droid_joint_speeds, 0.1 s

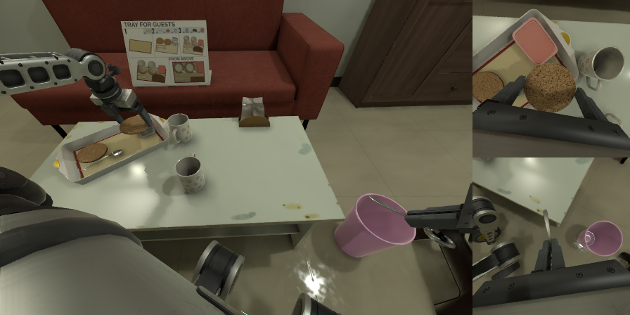R joints 49 64 -47 123 87 -78 -19, 391 -191 175, 15 42 -89, 94 -34 0, 4. L joints 32 93 -45 88 90 -62 16, 389 579 126, 25 7 -97, 32 -95 1, 99. Torso joints 33. Base. Head 28 48. Camera 109 37 501, 59 32 -74, 47 -88 0

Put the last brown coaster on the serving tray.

[0.00, 0.00, 0.00, 0.00, 0.00, 0.00, 0.00, 1.00, -0.02, -0.22, -0.03, -1.13, 0.39, 0.05, -1.09, 0.15, -0.001, 0.000, 0.000, 0.00, 0.00, 0.00]
